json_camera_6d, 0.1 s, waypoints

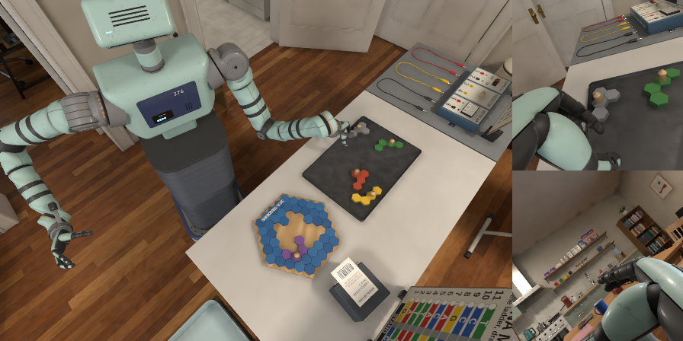R -519 227 802, 98 2 -21, -16 71 -69, 81, tips 13 -10 103, 18 89 104, 3 90 105. L 347 -115 1035, 45 61 65, -40 79 -47, 15, tips 12 -20 104, 13 -59 105, 6 -37 62. Base. Camera 930, -4 -52 -85
{"right": {"position": [-0.519, 0.227, 0.802], "rotation": [-0.135, -0.703, -0.699, -0.156, 0.711, -0.685], "gripper": 0.081, "thumb": [0.013, -0.010, 0.103], "index": [0.018, 0.089, 0.104], "middle": [0.003, 0.090, 0.105]}, "left": {"position": [0.347, -0.115, 1.035], "rotation": [0.800, 0.052, -0.598, -0.401, 0.787, -0.468], "gripper": 0.015, "thumb": [0.012, -0.020, 0.104], "index": [0.013, -0.059, 0.105], "middle": [0.006, -0.037, 0.062]}, "base": [0.000, 0.000, 0.000]}

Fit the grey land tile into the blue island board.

{"right": {"position": [-0.519, 0.227, 0.802], "rotation": [-0.137, -0.705, -0.696, -0.155, 0.709, -0.688], "gripper": 0.081, "thumb": [0.013, -0.010, 0.103], "index": [0.018, 0.089, 0.104], "middle": [0.003, 0.090, 0.105]}, "left": {"position": [0.405, -0.206, 1.097], "rotation": [0.878, -0.189, -0.440, -0.075, 0.853, -0.517], "gripper": 0.014, "thumb": [0.013, -0.020, 0.104], "index": [0.012, -0.058, 0.105], "middle": [0.006, -0.037, 0.062]}, "base": [0.000, -0.001, 0.000]}
